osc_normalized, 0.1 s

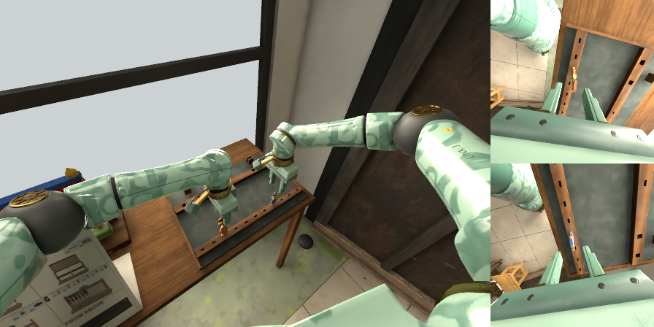R 491 -271 152, 0 0 -100, 96 29 0, 40. L 426 -55 164, 0 0 -100, 96 29 0, 40. Base. Camera 106 -25 684, 69 -22 -69, -31 -95 0

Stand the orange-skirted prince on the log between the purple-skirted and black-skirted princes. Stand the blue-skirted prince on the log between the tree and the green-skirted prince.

[-0.004, 0.001, -0.092, 0.000, 0.000, 0.000, 0.27, 0.000, 0.000, -0.034, 0.000, 0.000, 0.000, 0.27, 0.000, 0.000, 0.000]
